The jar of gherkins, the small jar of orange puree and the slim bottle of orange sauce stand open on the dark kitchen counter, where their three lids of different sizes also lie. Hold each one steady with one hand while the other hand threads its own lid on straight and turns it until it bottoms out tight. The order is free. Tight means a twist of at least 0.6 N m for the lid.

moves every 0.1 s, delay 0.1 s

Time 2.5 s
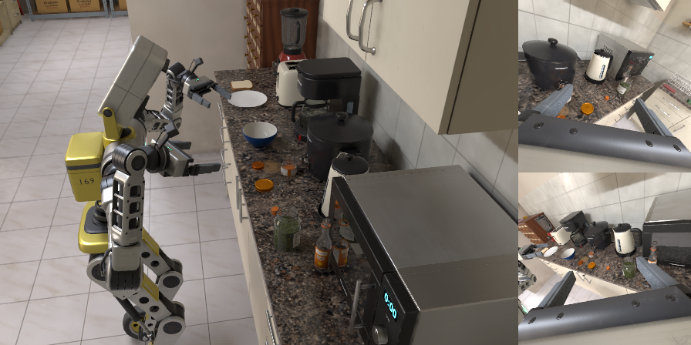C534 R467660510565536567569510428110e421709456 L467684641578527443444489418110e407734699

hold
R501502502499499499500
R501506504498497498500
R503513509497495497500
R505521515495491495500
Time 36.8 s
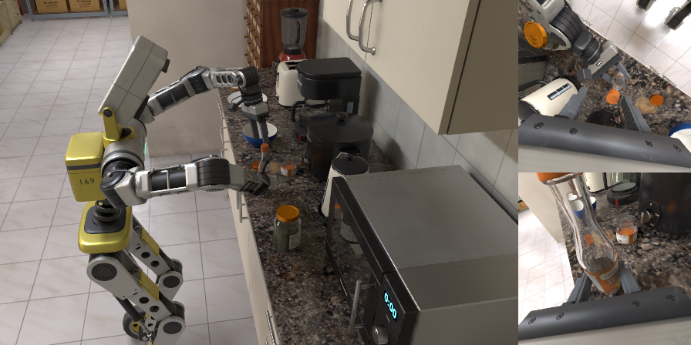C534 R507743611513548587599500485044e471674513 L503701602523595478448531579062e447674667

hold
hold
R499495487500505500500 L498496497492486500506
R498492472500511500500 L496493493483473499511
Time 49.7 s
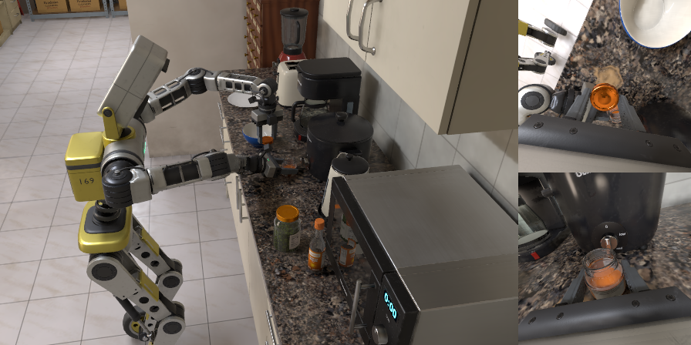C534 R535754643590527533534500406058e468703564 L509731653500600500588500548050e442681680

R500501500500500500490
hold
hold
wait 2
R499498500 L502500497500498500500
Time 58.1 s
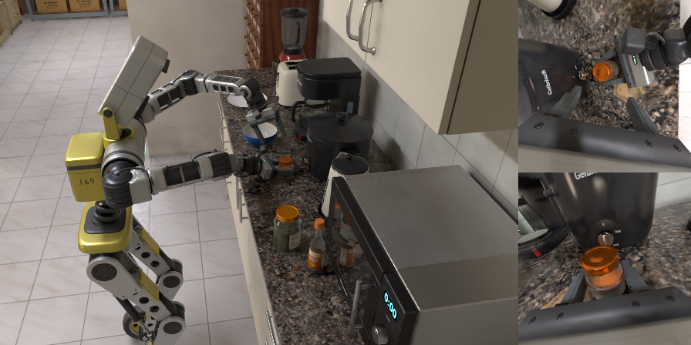C534 R532754640590528533534500406058e469701561 L516725649547587488413548508084e429689695

L498494516476469491503
L498494516475471491500
L497494516475474492500
L498494513477479493500e476505513
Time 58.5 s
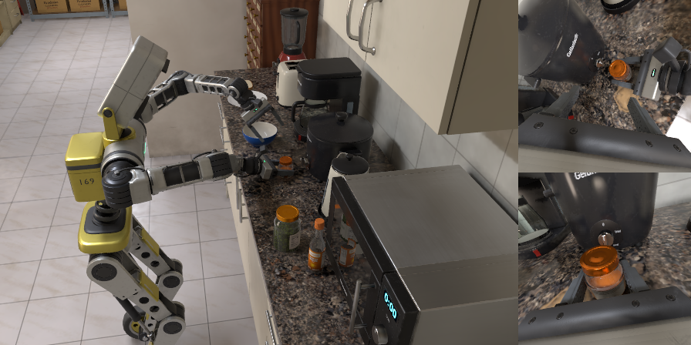C534 R532754640590528533534500406058e469701562 L515723655563576484426552458087e421693702

L499496510481483494503e482505509
L499497507486489496500e487504506
L499499504491494498500e493503503
L500499503496497499500
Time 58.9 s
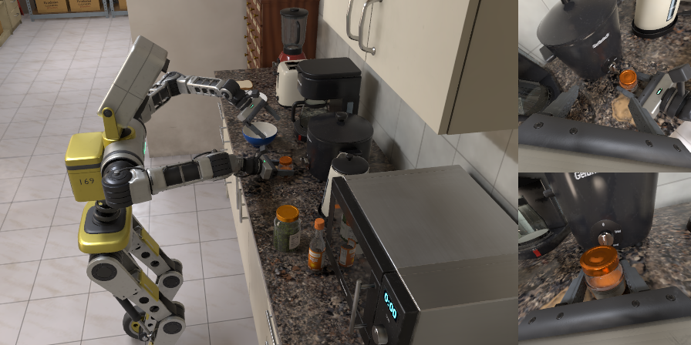C534 R532754640590528533534500406058e469701562 L514721659573565481445542428090e412695706

hold
L500500500
hold
R500501500500500500524
hold
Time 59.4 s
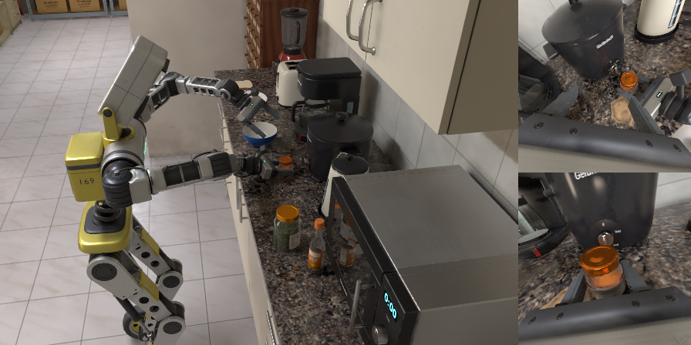C534 R532754640590528533534500406058e469701562 L514720660575564481447539425090e411696706

hold
hold
hold
hold
R496498499
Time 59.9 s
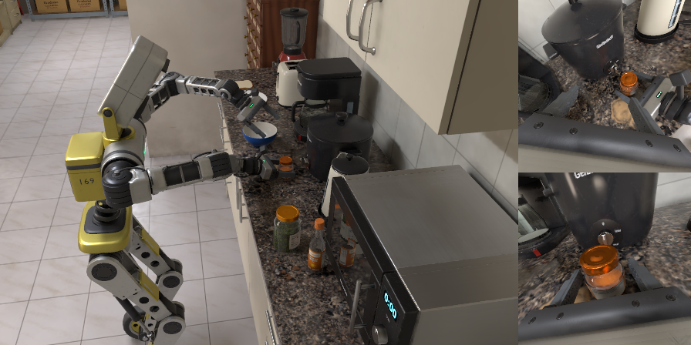C534 R532754640590528533534500406082e469701562 L514720660575564481447539425090e411696706

R491497497
R484495494
R477492491
R469490489e503482492
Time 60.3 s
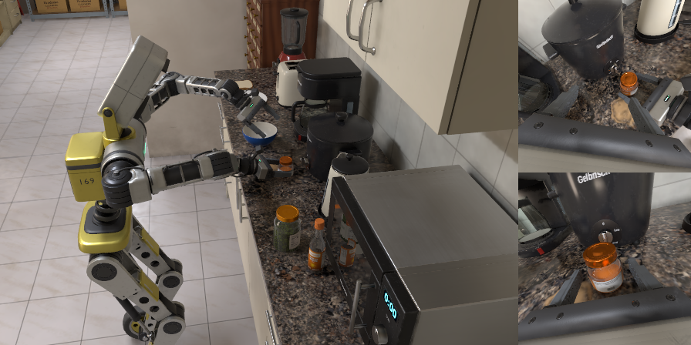C534 R526752638590528533534500406082e470699560 L514720660575564481447539425090e411696706

R465488487500499501500e503480491
R465487488497495505500e504474484
R467486489494490508504e504470479
R471487491493486510500
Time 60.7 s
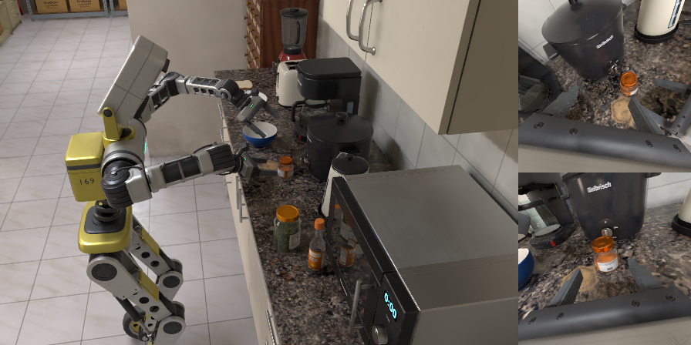C534 R512747633587533537539499408082e472690555 L514720660575564481447539425090e411696706

R475487493493484510504
R478487493494483509500
R479488494496484508500
R482490495497486507500e497480478
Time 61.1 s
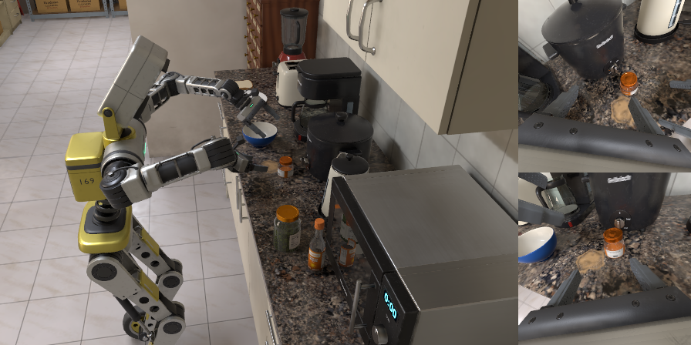C534 R500741629569549554562498422088e473676539 L514720660575564481447539425090e411696706

R486492497498488505500
R490495498498492503500
R494497498499496502500
R497498499500498501500
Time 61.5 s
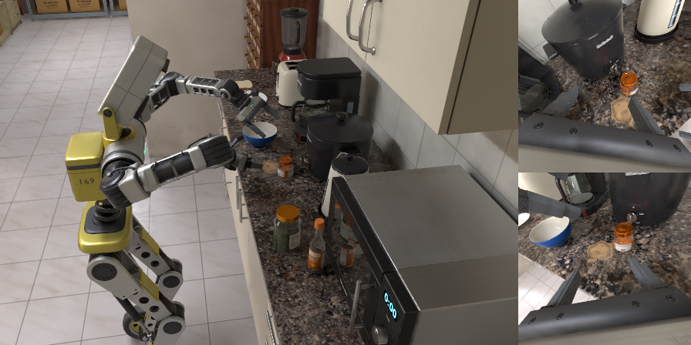C534 R495738628559554560571499430088e472672535 L514720660575564481447539425090e411696706

hold
hold
hold
hold
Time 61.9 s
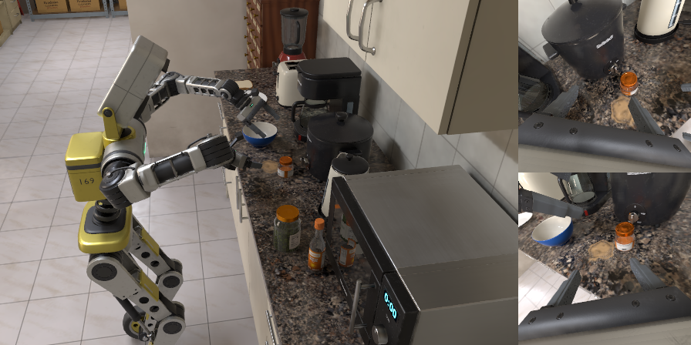C534 R495738628558554561572500431088e472671534 L514720660575564481447539425090e411696706

hold
hold
hold
hold
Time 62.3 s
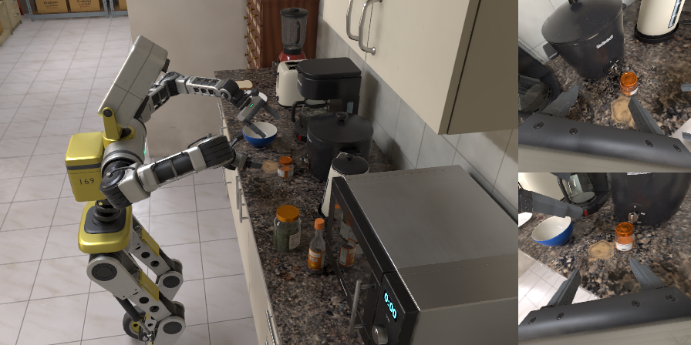C534 R495738628558554561572500431088e472671534 L514720660575564481447539425090e411696706

hold
